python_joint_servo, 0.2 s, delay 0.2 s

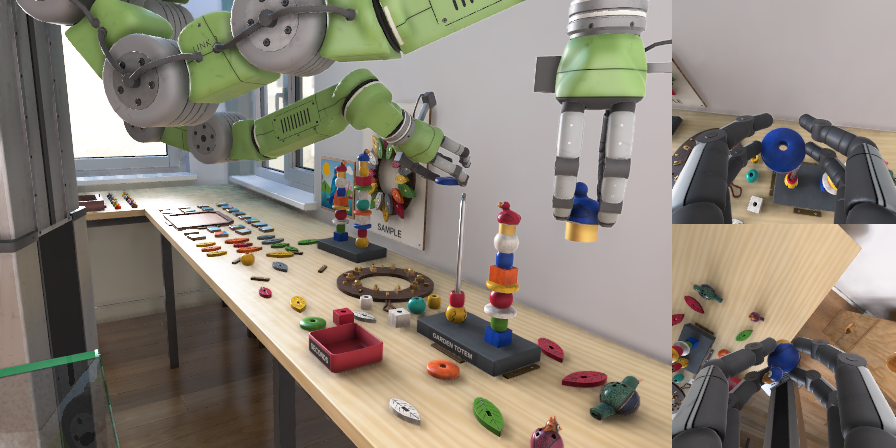R joints 26 44 53 15 121 146 -144, 602 -451 1108, 0 0 -100, -51 -86 0, 17, tips 19 -15 144, 18 18 145, -18 13 144, -18 -17 145. L joints -35 -5 72 44 99 95 -59, 643 38 1086, 76 42 -50, 48 -88 0, 27, tips 18 23 144, 18 -20 144, -18 -33 146, -18 32 146. Torso joints 759. Base. Camera 324 -881 1191, 11 97 -22, 99 -11 1
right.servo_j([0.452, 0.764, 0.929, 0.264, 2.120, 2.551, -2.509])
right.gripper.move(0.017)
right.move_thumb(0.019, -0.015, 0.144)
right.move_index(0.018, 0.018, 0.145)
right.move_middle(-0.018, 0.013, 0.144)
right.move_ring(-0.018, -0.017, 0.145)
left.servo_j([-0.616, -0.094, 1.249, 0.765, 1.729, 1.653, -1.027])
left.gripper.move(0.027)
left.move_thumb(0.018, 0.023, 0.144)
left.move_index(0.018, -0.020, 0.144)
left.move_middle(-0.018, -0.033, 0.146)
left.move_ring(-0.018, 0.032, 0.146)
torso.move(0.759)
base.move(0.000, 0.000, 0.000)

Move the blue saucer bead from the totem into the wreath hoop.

right.servo_j([0.452, 0.767, 0.925, 0.266, 2.121, 2.548, -2.508])
right.gripper.move(0.002)
right.move_thumb(0.019, -0.009, 0.142)
right.move_index(0.017, 0.000, 0.138)
right.move_middle(-0.019, 0.008, 0.142)
right.move_ring(-0.019, -0.003, 0.139)
left.servo_j([-0.603, -0.410, 1.272, 0.962, 1.712, 1.623, -0.915])
left.move_middle(-0.018, -0.019, 0.143)
left.move_ring(-0.018, 0.020, 0.144)
